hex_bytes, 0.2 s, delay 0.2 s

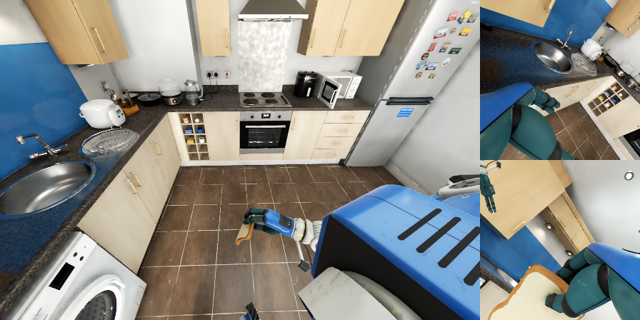R 31 495 282, -80 54 27, -51 -84 17, 8, tips 15 35 125, 21 57 125, 4 57 126. L -468 362 46, 51 36 78, 85 -34 -40, 96, tips 15 12 123, 21 -106 124, 4 -106 125. Base. Head -29 39. Camera 660, 0 63 78, 100 0 0

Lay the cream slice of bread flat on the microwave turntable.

800800800800800800EE88008008008008008008008008008008008008008008000008008008008008008008008008008EF5947FB800800
